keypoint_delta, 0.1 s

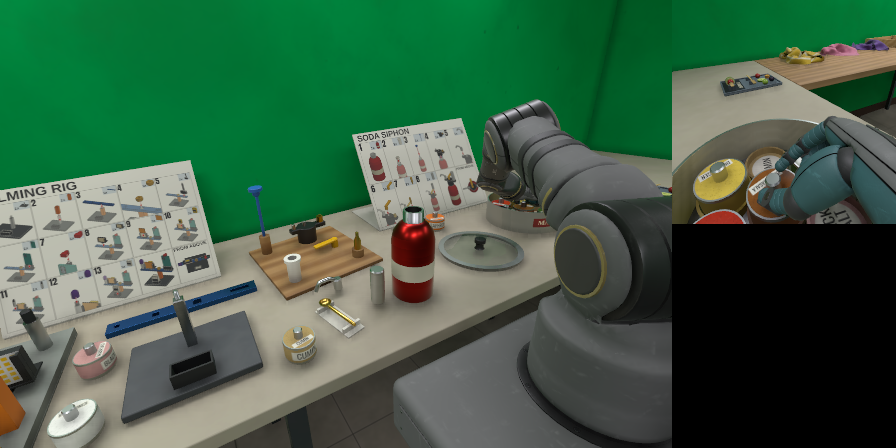R 513 357 872, 25 67 70, 94 0 -34, 12, tips 13 22 104, 13 57 105, 6 37 59. Base. Camera 415, -3 40 92, 100 8 0

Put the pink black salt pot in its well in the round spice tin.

R498452497485502501494502502t499497500i500502500m500500501 B500500500
